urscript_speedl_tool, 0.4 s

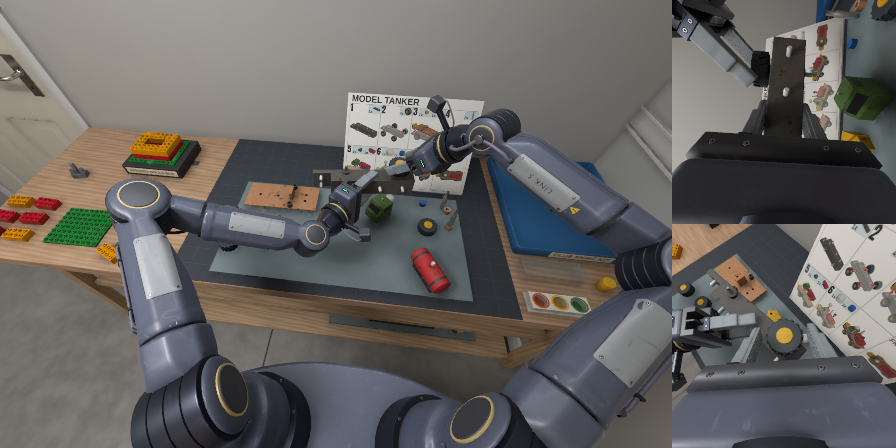R 155 455 538, -52 71 48, 68 0 73, 65. L 87 508 522, 64 1 77, -1 100 0, 46. Base. Camera 1501, 0 79 61, 100 0 0

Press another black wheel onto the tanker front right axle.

speedl(in_tool([0.006, 0.016, -0.107, -0.10, -0.02, 0.10]), a=5) # right
rq_move(98) # right
speedl(in_tool([0.000, 0.000, 0.000, 0.00, 0.00, 0.00]), a=5) # left
rq_move(171) # left
set_base([0.000, 0.000, 0.000])
